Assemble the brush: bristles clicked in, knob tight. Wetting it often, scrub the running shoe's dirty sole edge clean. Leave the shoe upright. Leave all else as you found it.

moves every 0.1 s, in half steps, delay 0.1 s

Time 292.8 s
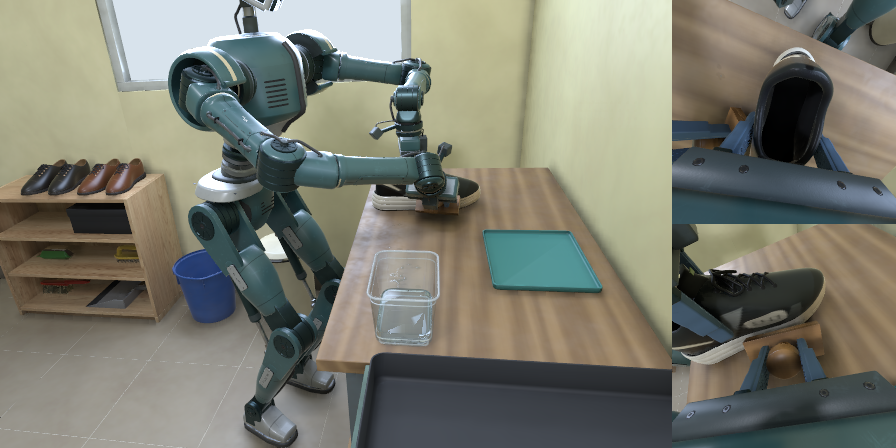C525 R553619529526562574594503465037e468571468 L540615551500600500508500600069e556558624

R396502513
R413498513
R481498507502498501500
R555502497
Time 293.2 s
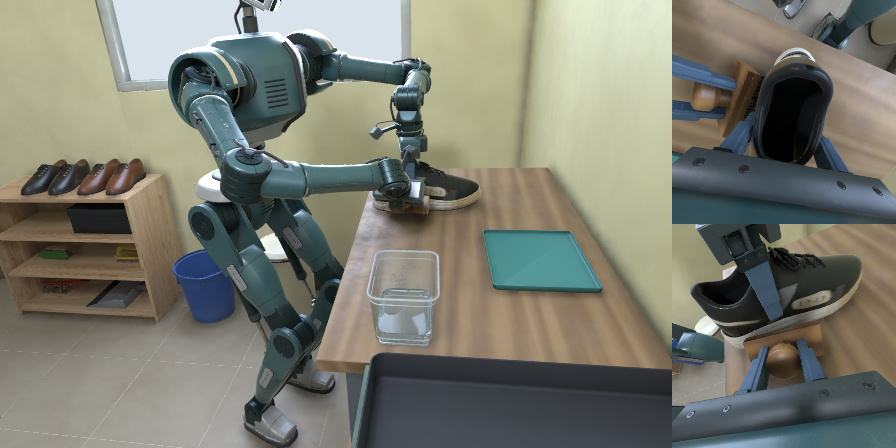C525 R538620530526559576594503466037e456572461 L540615551500600501509499600069e556558624

R597502493496500501500
R605502491488502503500
R605498491479502505500
R603496491475502506500
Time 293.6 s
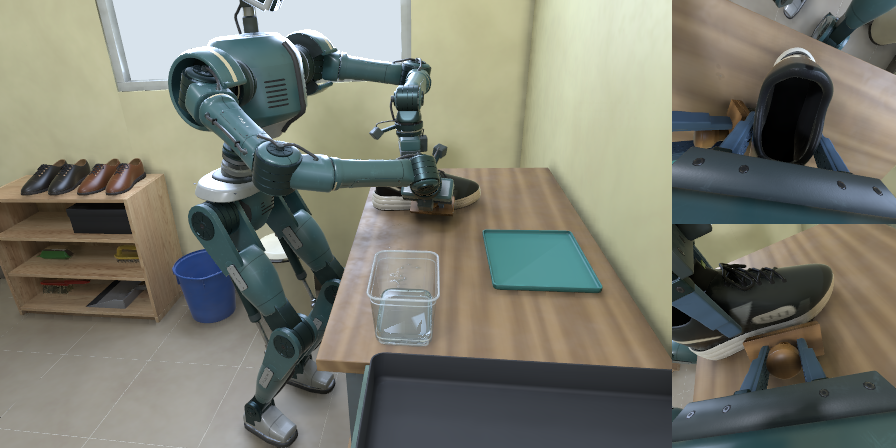C525 R558620528523566571594503467037e474570472 L540615551500600501508499600069e556558624

R593496492
R578498491
R558500494
R508500500
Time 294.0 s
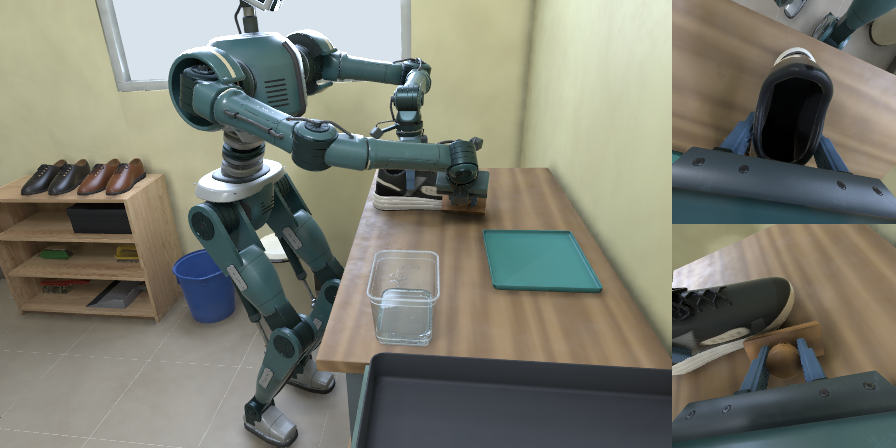C525 R574620526522571567594503466037e488566488 L540615550500600501508499600070e556558624

R462498505498500500500
R432502507502500500500
R414504511514500497500e424518418
R401506514523498494500
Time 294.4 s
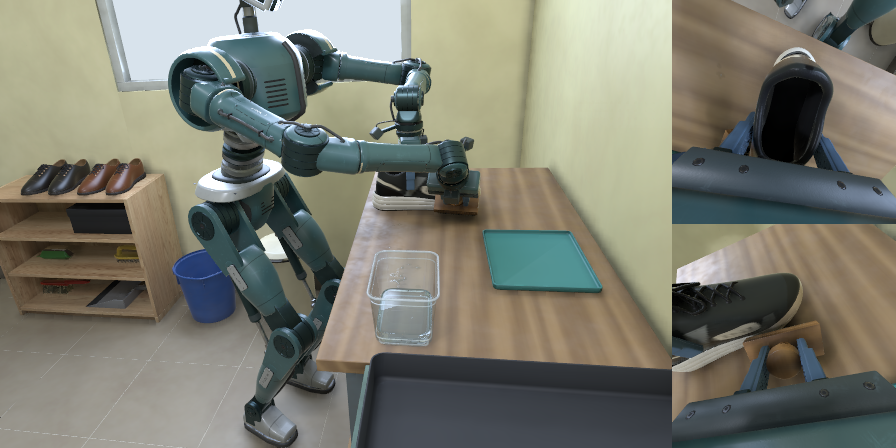C525 R562620527524569568594502465037e477568474 L540615550500600501508499600069e556558624

R397500515523498494500
R399496515517498496500
R401494514
R427496512
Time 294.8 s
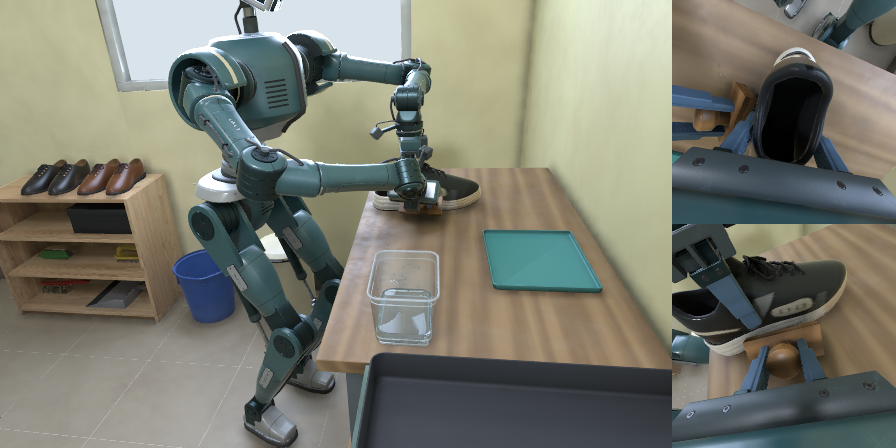C525 R541620530526559576594503465037e458572462 L540615550500600501508499600069e556558624

R499500504
R567504496
R601502492494500501500
R605500493484502504500
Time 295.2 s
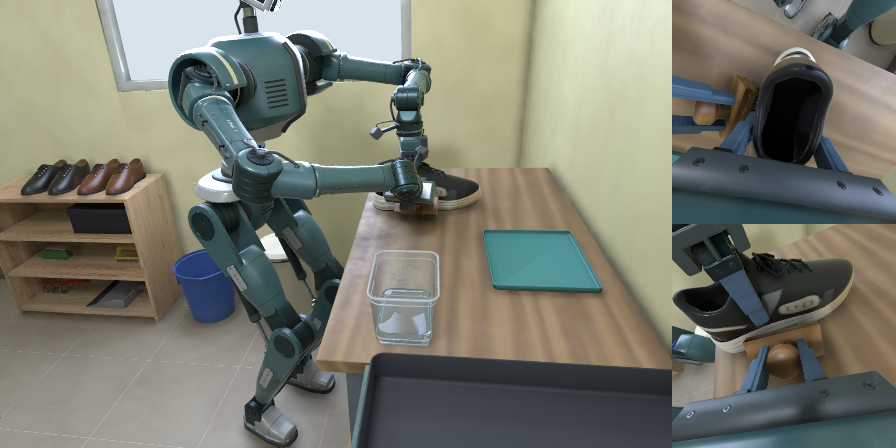C525 R546620530525559576594504466037e460573463 L540615550500600501508499600069e556558624

R605496491477502506500
R603496493477502506500
R589498493486502503500
R577498493
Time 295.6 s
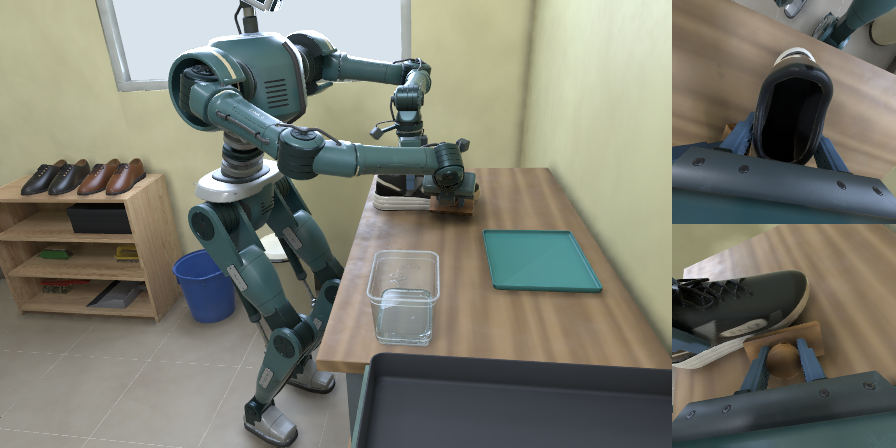C525 R569620527521571567594504466037e484567481 L540615550500600501508499600069e556558624

R550500496501502498500
R499500502500500498500
R454500507498500499500
R426502510504500499500e439506420
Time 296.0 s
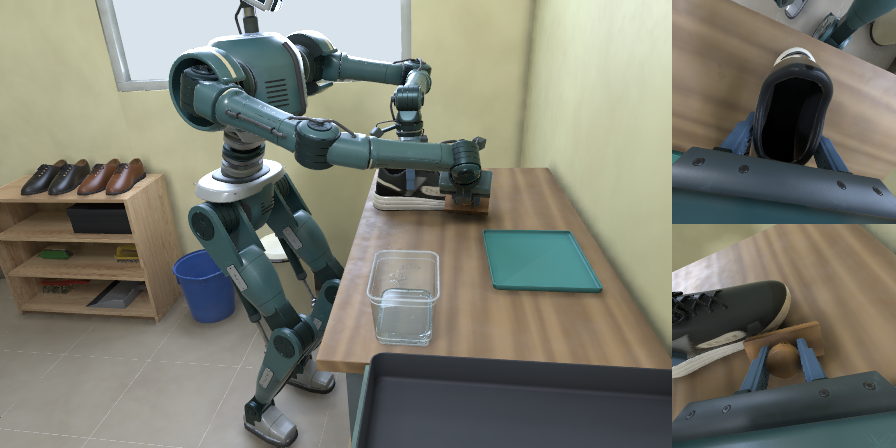C525 R570619526523571566594502465037e484567482 L540615550500600500508500600069e556559624

R411504514516498496500
R401506516523498494500
R397500515523498494500
R401496514516498496500
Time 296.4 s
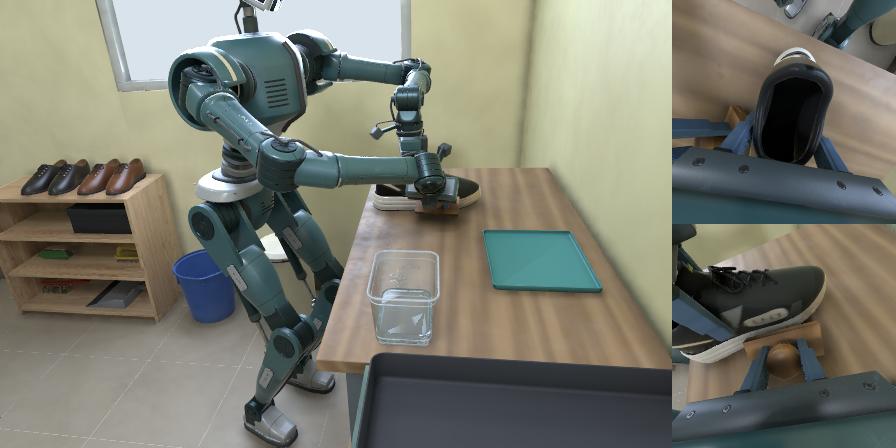C525 R553620528526563574594503465037e471570469 L540615550500600501508499600069e556558624

R412494511
R434496510
R467498506
hold
